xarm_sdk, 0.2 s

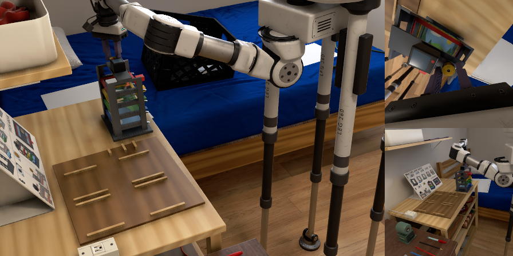R 536 -489 241, 0 0 -100, 48 -88 0, 31. Base. Camera 1178 928 878, -47 -71 -52, -81 58 -5
arm.set_servo_cartesian([536.0, -488.5, 241.2, -179.8, 0.0, 28.5])
arm.set_gripper_position(242)
base.move(0.0, 0.0, 0.0)

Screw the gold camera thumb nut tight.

arm.set_servo_cartesian([536.1, -488.5, 240.2, -179.8, 0.0, 55.5])
arm.set_gripper_position(134)
base.move(-0.2, 0.1, 0.0)
